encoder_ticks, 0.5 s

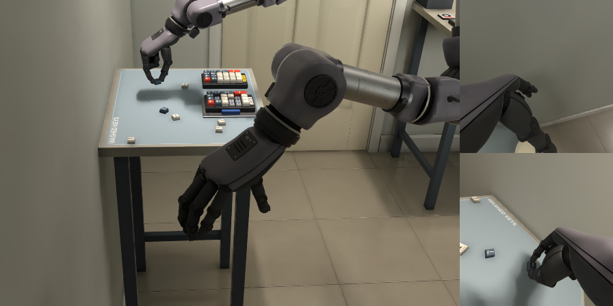R joints -17 29 93 22 -40 10, 384 -452 64, -1 -1 -100, 100 -8 0, 2, tips 14 34 124, 21 59 125, 5 43 65, -12 41 57, -27 39 52. L joints 1 25 109 21 -71 8, 487 386 214, 0 0 -100, -100 0 0, 96, tips 15 12 123, 26 -105 124, 5 -106 125, -16 -106 122, -40 -102 103. Torso joints 627. Base. Camera 724 992 700, -32 -80 -51, -94 35 4
1857,2376,3111,2297,1594,2163,2,14,34,124,21,59,125,5,43,65,-12,41,57,-27,39,52,2055,2334,3283,2290,1243,2142,96,15,12,123,26,-105,124,5,-106,125,-16,-106,122,-40,-102,103,627,0,0,2048

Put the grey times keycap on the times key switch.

1647,2186,3261,1836,1563,2612,0,17,45,121,21,48,122,5,44,63,-11,41,56,-27,40,51,2055,2333,3283,2289,1244,2141,96,15,12,123,26,-105,124,5,-106,125,-16,-106,122,-40,-102,103,627,0,0,2048
